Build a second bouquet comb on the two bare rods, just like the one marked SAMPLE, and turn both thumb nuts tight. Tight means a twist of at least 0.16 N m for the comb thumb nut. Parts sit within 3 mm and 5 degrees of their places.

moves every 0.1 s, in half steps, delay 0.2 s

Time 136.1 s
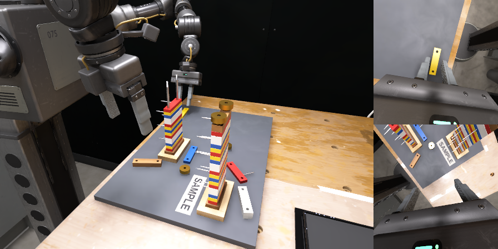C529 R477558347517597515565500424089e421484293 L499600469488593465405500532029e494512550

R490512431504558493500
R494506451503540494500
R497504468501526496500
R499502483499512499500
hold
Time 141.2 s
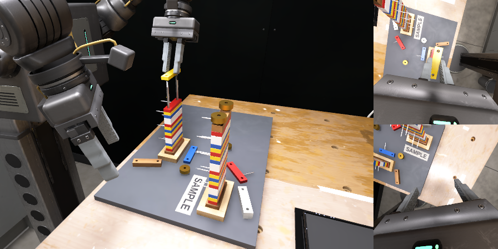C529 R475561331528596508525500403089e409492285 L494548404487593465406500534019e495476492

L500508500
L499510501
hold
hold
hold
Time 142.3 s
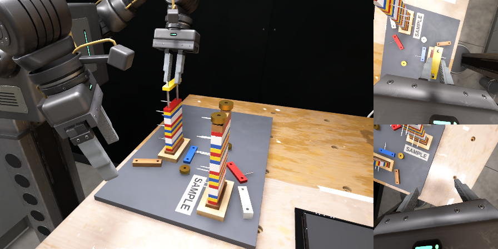C529 R475561331529596508525500403089e409492285 L494558404487593465406500534019e499483491

L499528501
L499514501
L500504500
hold
hold
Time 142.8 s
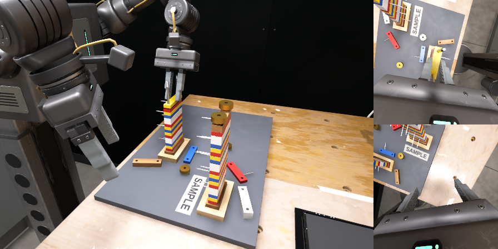C529 R475561331529596508525500403089e409492285 L494567404487593465406500534019e501486490

hold
R500500511500502500500 L500500500500500500514
R505502524500504500500 L500498500500500500510
R513508548499510504500 L500488500
R522516567497516509500e581454548 L500474503
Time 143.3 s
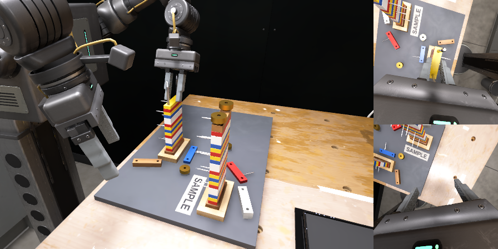C529 R475561333529596507524500403089e411491286 L494567404487593465406500534033e501486490

R536524591498522514500e616442578 L500448503
R548532607498524517500e637448600 L502424504
R557538615498524523500 L500394508499498499500
R561540617500524527500 L499386521500494500500
R562544615500522530500 L502418565499484501500
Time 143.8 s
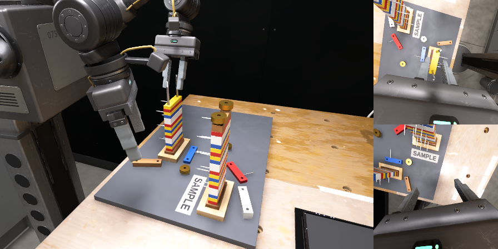C529 R484567354518598501507500400089e438480305 L494554405488593465406500533029e497479492

R562550615501522531500 L507464610499472501500
R562560615501522531500e613542625 L514508644497460500500e488508648
R561566614502524530500e599554620 L520528652500454500500e481516646
R553576604502526524500e585566609 L522536649501450501500
R543582592504526520500e571578594 L524536642504446501500
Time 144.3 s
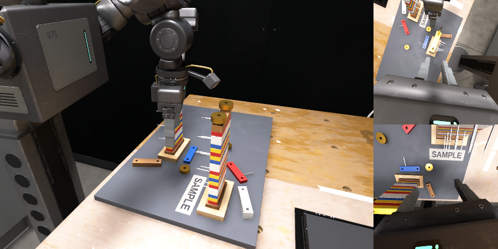C529 R499580381492600501488500401089e468487335 L496545429497592462400500510029e492475519

R530580574505524513500e554576572 L528536641506442500500
R520572557503520508500 L532534645507438501500
R511554535502512504500 L534532652509434503500
R504536520501506501500 L532528650507432504500
L529526648507432504500e447532587
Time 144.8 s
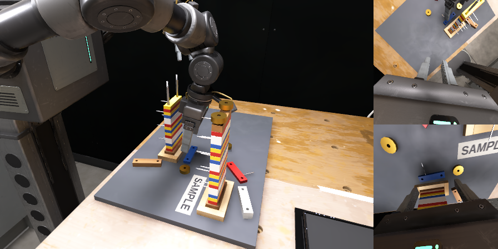C529 R506598398480598505471499404089e480503352 L504554467514594469410500457029e483483547

L526524642507436504500e446534578
R500500497 L520522622507448504500e453530563
L514520603506460503500e458528551
L507514572504474501500e466512534
L502510545503486500500e475504521
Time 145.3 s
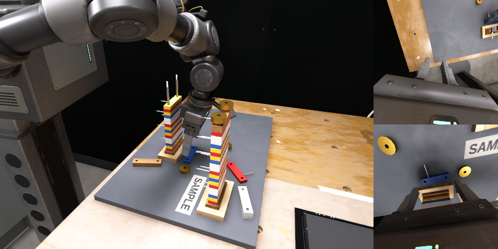C529 R506600398481598506470500405089e481505352 L509560495522595480434499424029e471492566

hold
L499502504
L500500500
hold
hold
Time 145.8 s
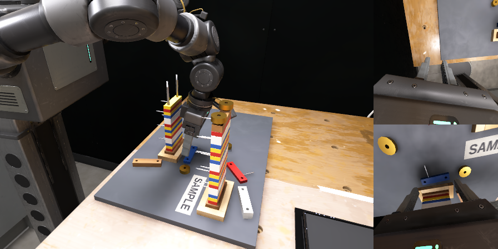C529 R506600398481598506470500405089e481505352 L509561501524595482439500421029e468492569

R499510499
R500522497
R500536497500502500500
R501538499
R500532500
